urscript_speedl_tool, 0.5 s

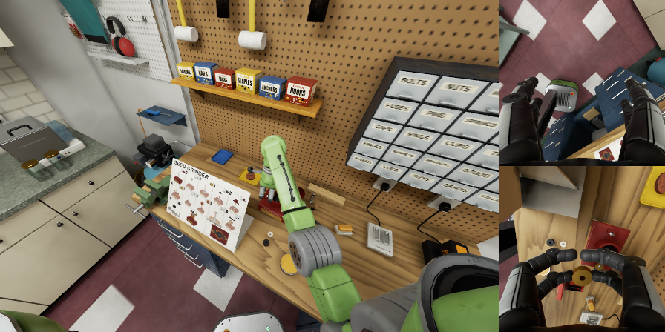R 80 595 433, 0 100 -1, 28 1 96, 3, tips 19 -13 127, 18 6 126, -18 20 130, -18 -20 130. L -677 546 -1, 0 100 0, -25 0 97, 126, tips 18 74 147, 18 -74 147, -18 -74 147, -18 74 147. Base. Head -6 44. Camera 802, 0 70 71, 100 0 0

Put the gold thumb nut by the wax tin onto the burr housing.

speedl(in_tool([0.044, 0.149, 0.123, 0.00, 0.00, 0.40]), a=5) # right
rq_move(251) # right
set_thumb([0.000, 0.000, 0.000]) # right
set_index([0.000, 0.000, 0.000]) # right
set_middle([0.000, 0.000, 0.000]) # right
set_ring([0.000, 0.000, 0.000]) # right
speedl(in_tool([0.000, 0.000, 0.000, 0.00, 0.00, 0.00]), a=5) # left
rq_move(0) # left
set_thumb([0.000, 0.000, 0.000]) # left
set_index([0.000, 0.000, 0.000]) # left
set_middle([0.000, 0.000, 0.000]) # left
set_ring([0.000, 0.000, 0.000]) # left
set_base([0.000, 0.000, 0.000])
set_head([0.00, 0.00])
